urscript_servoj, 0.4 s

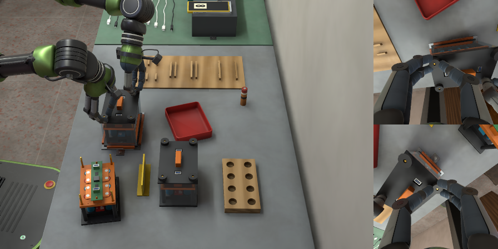R joints -2 12 90 33 -80 123, 578 -141 119, 0 0 -100, -50 -87 0, 9, tips 0 -13 144, 12 11 146, -12 15 146. L joints -17 32 60 39 -84 101, 627 -14 118, 0 0 -100, -9 -100 0, 9, tips 0 14 145, 12 -14 146, -12 -11 146. Torso joints 783. Base. Camera 983 -1060 1004, -14 71 -69, 98 19 0
servoj([-0.0422, 0.2139, 1.5763, 0.5832, -1.3966, 2.1502]) # right
rq_move(237) # right
set_thumb([0.000, -0.013, 0.144]) # right
set_index([0.012, 0.011, 0.146]) # right
set_middle([-0.012, 0.015, 0.146]) # right
servoj([-0.2914, 0.5593, 1.0505, 0.6818, -1.4714, 1.7550]) # left
rq_move(237) # left
set_thumb([0.000, 0.014, 0.145]) # left
set_index([0.012, -0.014, 0.146]) # left
set_middle([-0.012, -0.011, 0.146]) # left
set_torso([0.783])
set_base([0.000, 0.000, 0.0000])

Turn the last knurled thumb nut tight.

servoj([-0.0604, 0.1843, 1.6157, 0.4984, -1.3024, 2.3321]) # right
rq_move(255) # right
set_thumb([0.000, 0.007, 0.134]) # right
set_index([0.012, -0.001, 0.140]) # right
set_middle([-0.012, -0.002, 0.139]) # right
servoj([-0.2851, 0.6102, 0.9647, 0.7025, -1.5720, 1.5760]) # left
rq_move(255) # left
set_thumb([0.000, -0.006, 0.135]) # left
set_index([0.012, 0.002, 0.139]) # left
set_middle([-0.012, 0.001, 0.140]) # left
